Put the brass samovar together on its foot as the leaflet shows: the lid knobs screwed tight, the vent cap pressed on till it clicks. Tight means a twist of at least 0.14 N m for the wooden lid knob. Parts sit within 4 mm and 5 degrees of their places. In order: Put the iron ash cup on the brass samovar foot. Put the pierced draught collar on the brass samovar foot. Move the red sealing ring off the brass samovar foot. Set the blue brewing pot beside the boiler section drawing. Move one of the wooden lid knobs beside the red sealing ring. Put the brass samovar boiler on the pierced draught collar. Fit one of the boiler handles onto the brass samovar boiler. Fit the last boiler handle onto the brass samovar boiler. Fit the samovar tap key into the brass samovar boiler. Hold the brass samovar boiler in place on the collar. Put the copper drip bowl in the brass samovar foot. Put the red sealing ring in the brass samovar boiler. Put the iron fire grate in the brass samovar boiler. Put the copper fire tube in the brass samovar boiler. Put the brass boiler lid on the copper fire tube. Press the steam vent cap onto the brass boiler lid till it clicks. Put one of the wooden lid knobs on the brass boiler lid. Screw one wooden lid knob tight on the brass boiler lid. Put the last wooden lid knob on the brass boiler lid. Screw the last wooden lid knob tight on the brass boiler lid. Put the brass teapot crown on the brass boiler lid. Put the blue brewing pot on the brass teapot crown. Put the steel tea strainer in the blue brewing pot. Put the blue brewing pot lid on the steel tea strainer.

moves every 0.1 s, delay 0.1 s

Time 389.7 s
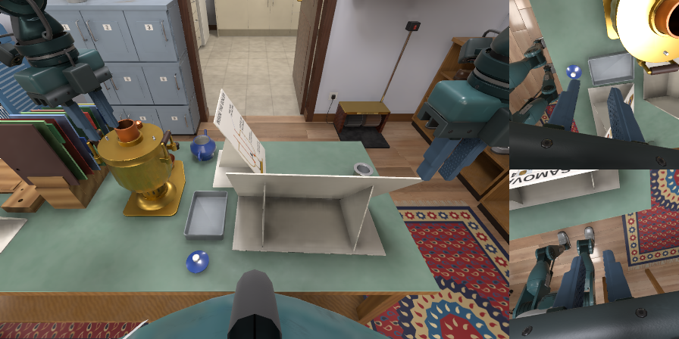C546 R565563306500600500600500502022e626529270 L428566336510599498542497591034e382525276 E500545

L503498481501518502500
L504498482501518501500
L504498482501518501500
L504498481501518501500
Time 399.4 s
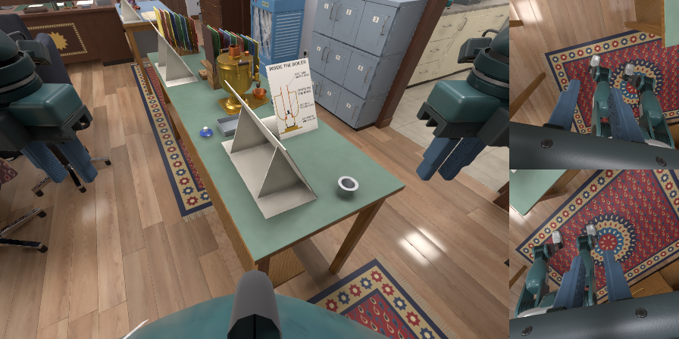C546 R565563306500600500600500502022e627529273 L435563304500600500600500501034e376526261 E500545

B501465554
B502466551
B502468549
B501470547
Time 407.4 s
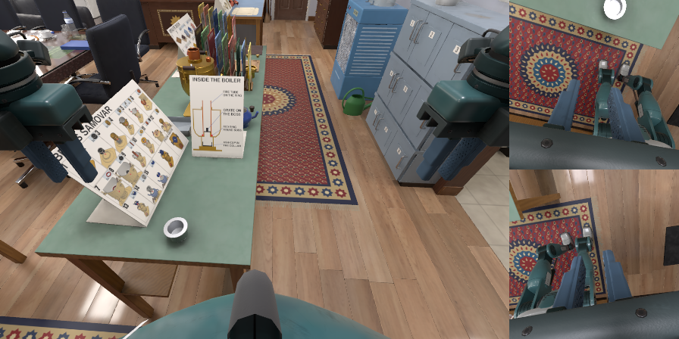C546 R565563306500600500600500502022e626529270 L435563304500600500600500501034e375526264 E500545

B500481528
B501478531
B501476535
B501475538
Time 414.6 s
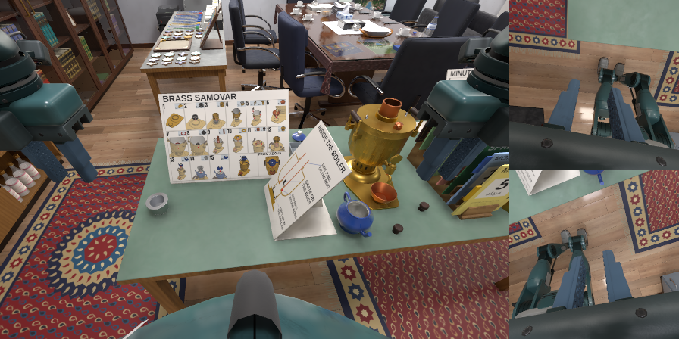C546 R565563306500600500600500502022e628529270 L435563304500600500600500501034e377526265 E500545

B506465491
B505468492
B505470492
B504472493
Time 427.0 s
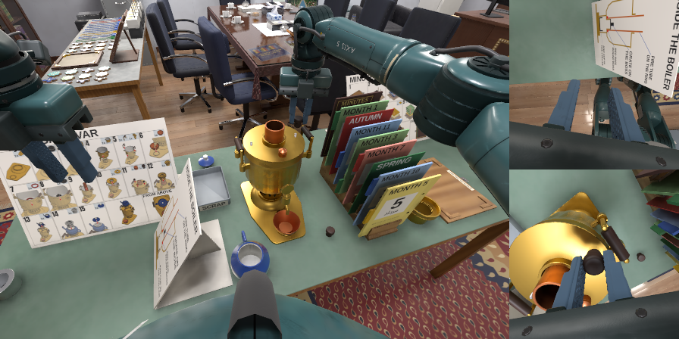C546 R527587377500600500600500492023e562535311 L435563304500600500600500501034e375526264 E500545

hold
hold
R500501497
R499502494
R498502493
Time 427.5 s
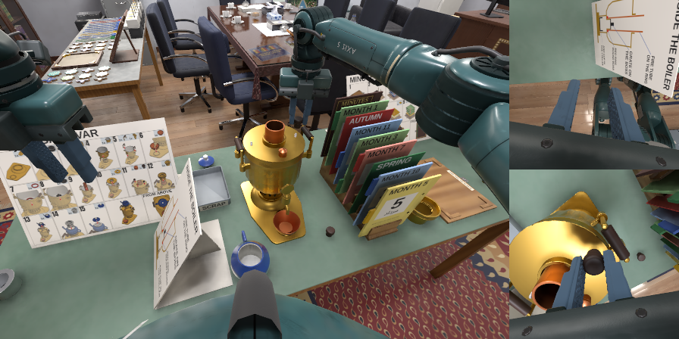C546 R527587376500600501600500492023e563535311 L435563304500600500600500501034e375526264 E500545

R498502493
R499502496
R500503499
R499504500
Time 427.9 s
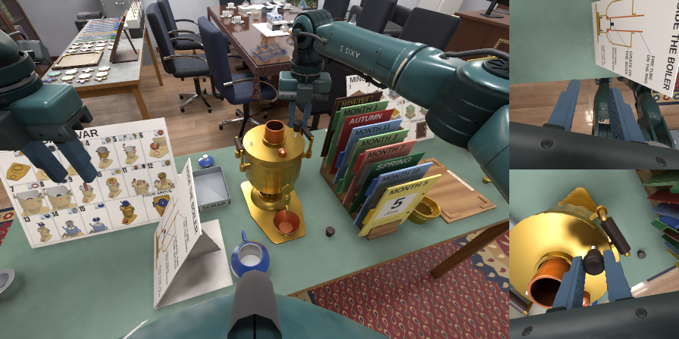C546 R527588374500600501600500492023e567536311 L435563304500600500600500501034e375526264 E500545

R499505500
R500506500
R500506500
R500505500
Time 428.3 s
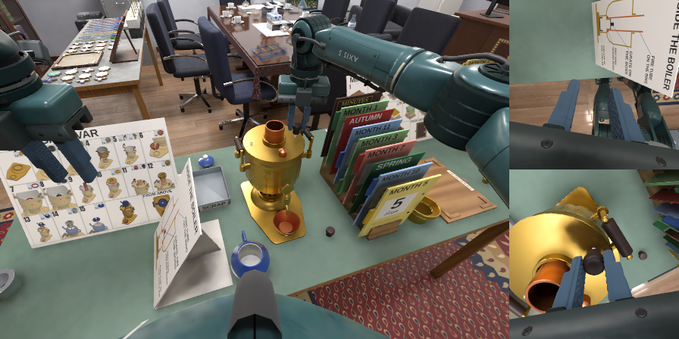C546 R526591374500600500600500492023e567537311 L435563304500600500600500501034e375526264 E500545

R500503500
R500503500
hold
hold
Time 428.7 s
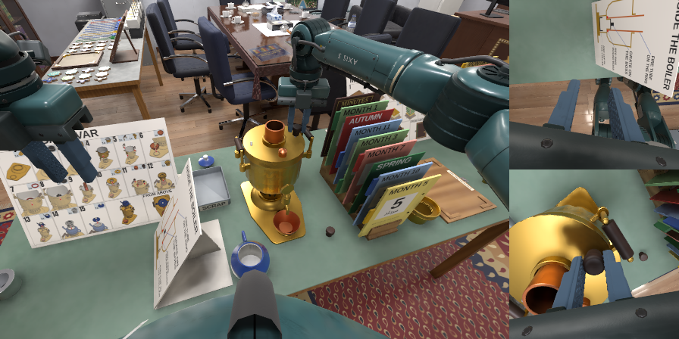C546 R526591374500600501600500492023e567538311 L435563304500600500600500501034e375526264 E500545

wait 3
R500501500
R500503500500504500500
R500503500500522500500
R500502500500543500500
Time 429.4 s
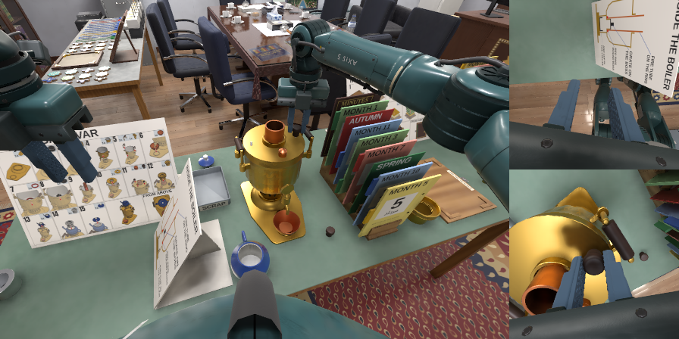C546 R526592374500600500600500490023e567538311 L435563304500600500600500501034e375526264 E500545

R500501500500553501500
R500501500500555501500
R500501500500556501500
R500501500500555500500
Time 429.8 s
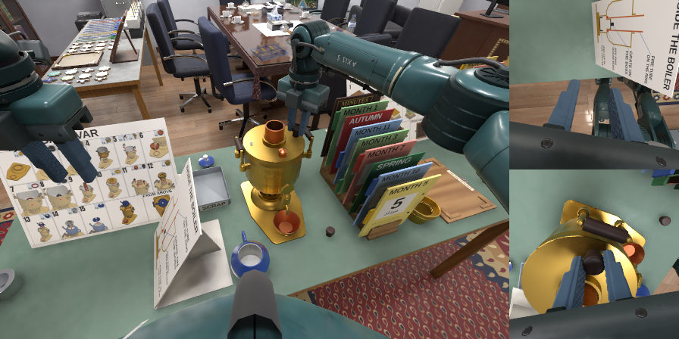C546 R526592374500600500569500428023e566538311 L435563304500600500600500501034e375526264 E500545

R500501500500555500500
R500501500500555500500
R500501500500556500500
R500501500501556500500
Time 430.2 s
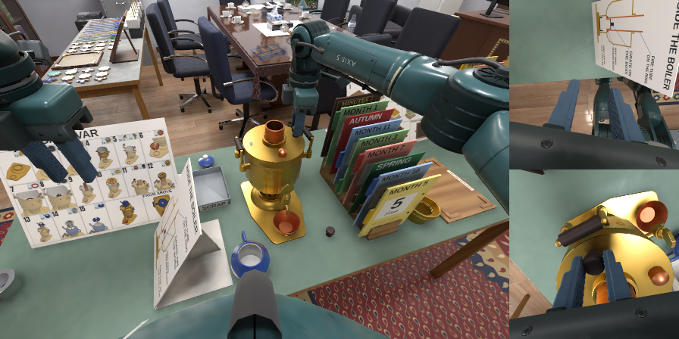C546 R526592374500600500496500400023e566538311 L435563304500600500600500501034e375526264 E500545

R500501500501555500500
R500501500500555500500
R500501500500555500500
R500501500500556500500
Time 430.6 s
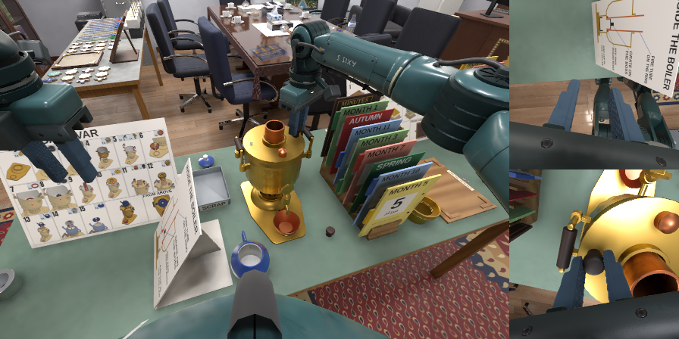C546 R526592374500600500418500443023e566538311 L435563304500600500600500501034e375526264 E500545

R500501500500555501500
R500501500500555500500
R500501500500556500500
R500501500500556501500
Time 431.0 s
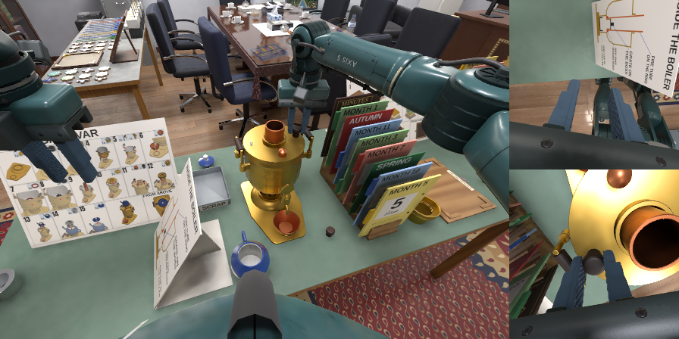C546 R526592374500600500401500511023e566538311 L435563304500600500600500501034e375526264 E500545

R500500500500555501500e501495500
R500500500500555500500
R500500500500555500500
R500500500500555500500
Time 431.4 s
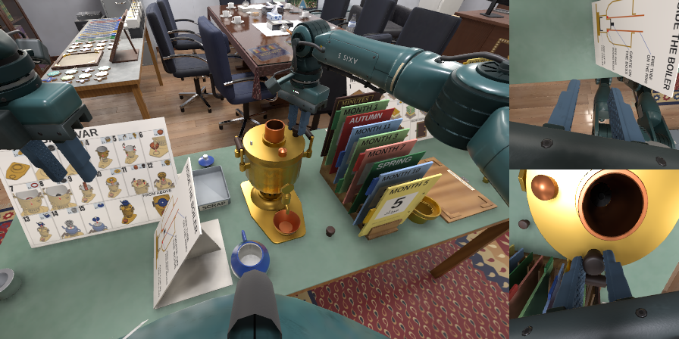C546 R526592374500600500440500580023e566536311 L435562304500600500600500501034e375526264 E500545

R500500500500556500500
R500500500500555500500
R500500500500555500500
R500500500500552500500
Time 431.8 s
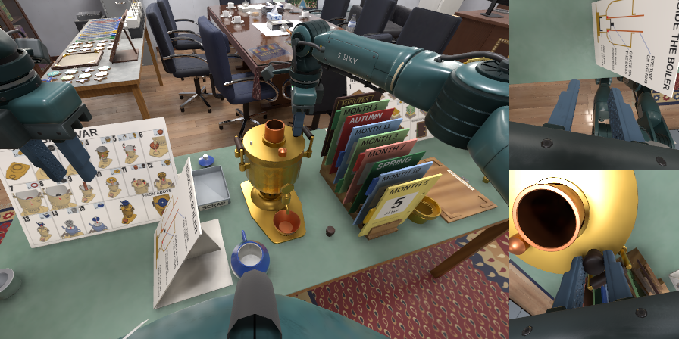C546 R526592374500600500517500599023e566536311 L435562304500600500600500501034e375526264 E500545

R500500500501533500500
R500500500501512500500
hold
hold
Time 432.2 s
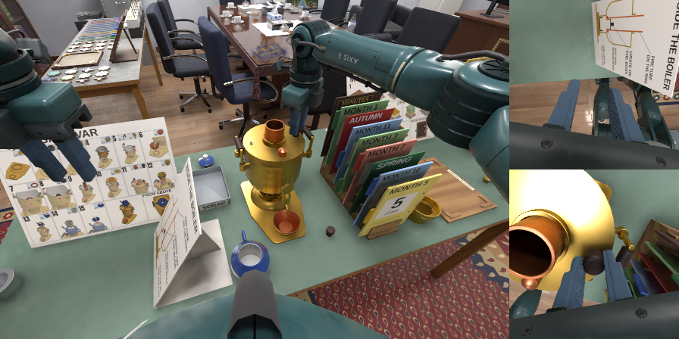C546 R526592374500600500562500579023e567536311 L435562304500600500600500501034e375526264 E500545

R500500500500500500515
R500500500500500500510
hold
hold
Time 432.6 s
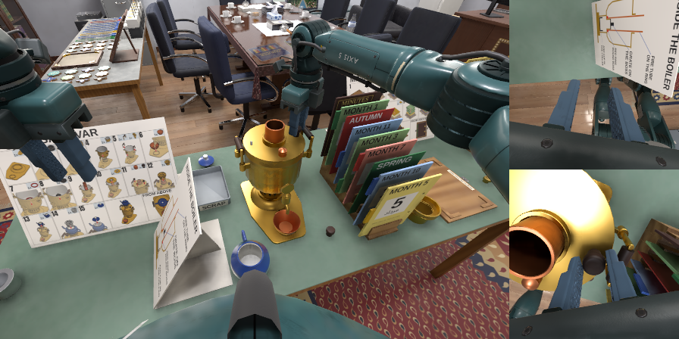C546 R526592374500600500562500578032e567536311 L435562304500600500600500501034e375526264 E500545

R500500501500496500500
R500500501500478500500
R500500500500459500500
R500500500500450500500
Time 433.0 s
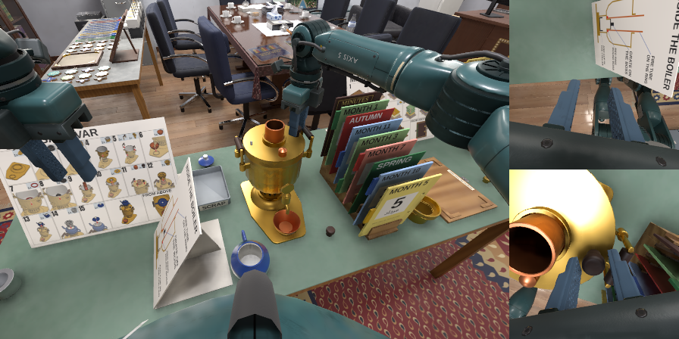C546 R526592374500600500551500586033e566536311 L435562304500600500600500501034e375526264 E500545

R500500500500448500500
R500500500500447500500
R500500500500447500500
R500500500501447500500
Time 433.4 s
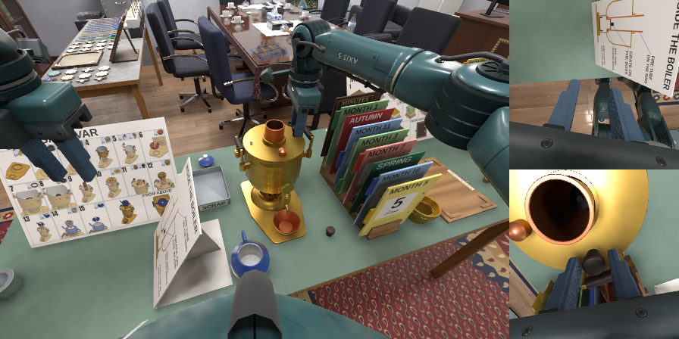C546 R527592374500600500468500595033e566537311 L435562304500600500600500501034e375526264 E500545

R499500500501448500500
R500500500500448499500
R500500500500447499500
R500500500500447500500
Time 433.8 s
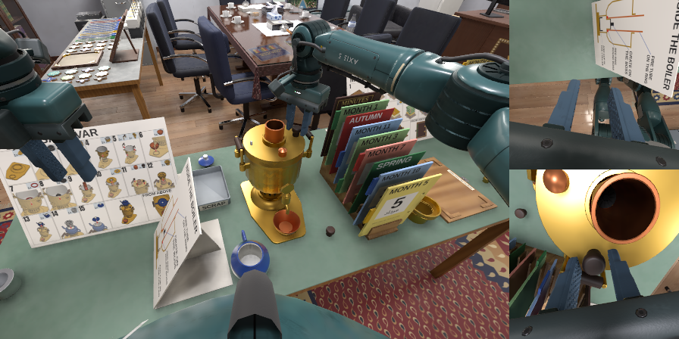C546 R526592374500600500411500546033e566537311 L435562304500600500600500501034e375526264 E500545

R500500500500447500500
R500500500500448500500
R500500500500447500500
R500500500500447500500
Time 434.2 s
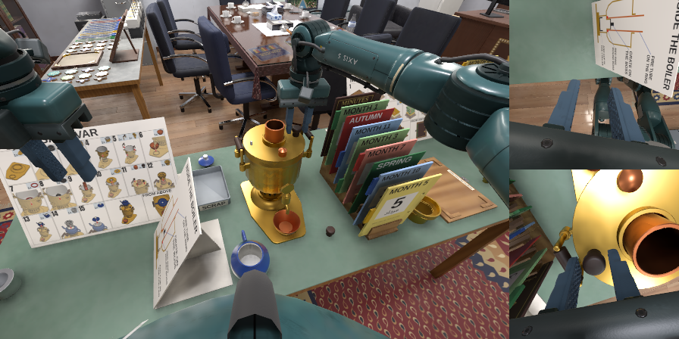C546 R526592374500600500402500480033e566537311 L435562304500600500600500501034e375526264 E500545

R500501500500447500500
R500501500500448500500
R500500500500447500500
R500500500500447500500
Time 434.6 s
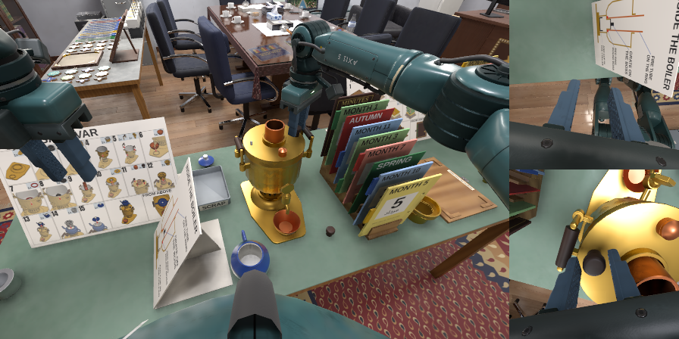C546 R526592374500600500445500417033e566537311 L435562304500600500600500501034e375526264 E500545

R500500500500447500500
R500500500500447500500
R500500500500447500500
R500500500500448500500
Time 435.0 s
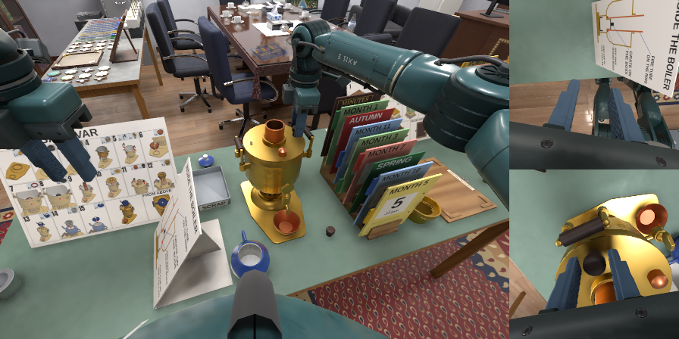C546 R526592374500600500520500402033e566538311 L435562304500600500600500501034e375526264 E500545

R500500500500447500500
R500500500500447500500
R500500500500451500500
R500500500500469500500
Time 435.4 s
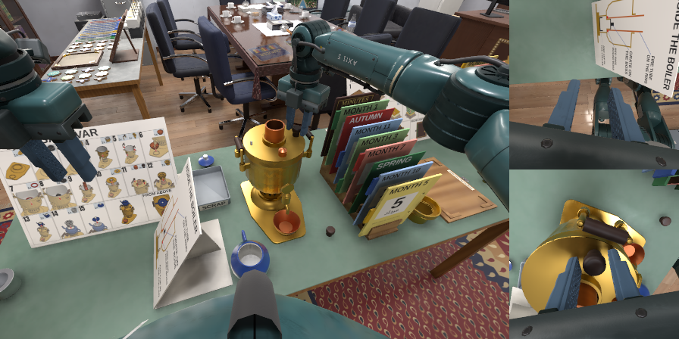C546 R526592374500600500583500444033e566538311 L435562304500600500600500501034e375526264 E500545

hold
hold
R500500500500500500468
hold
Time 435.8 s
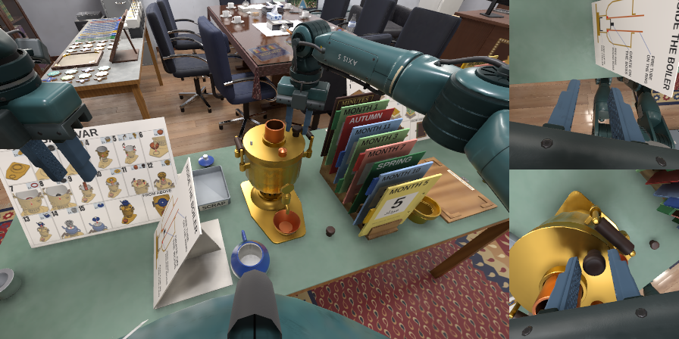C546 R526592374500600500595500468033e566538311 L435562304500600500600500501034e375526264 E500545

hold
hold
R500500500500504500500
R500501500500522500500
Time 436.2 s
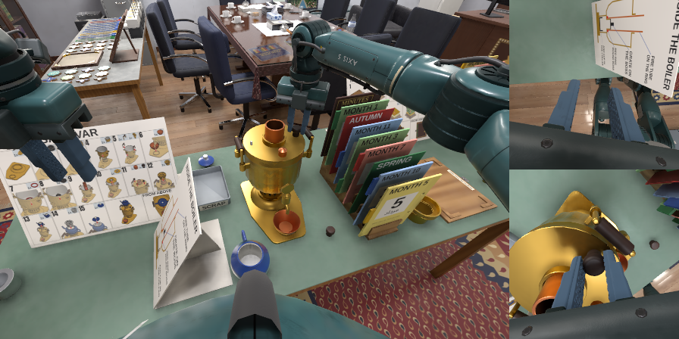C546 R526592374500600500595500468023e566538311 L435562304500600500600500501034e375526264 E500545

R500501500500541500500
R500501500500551500500
R500502500500552500500
R500502500500552500500
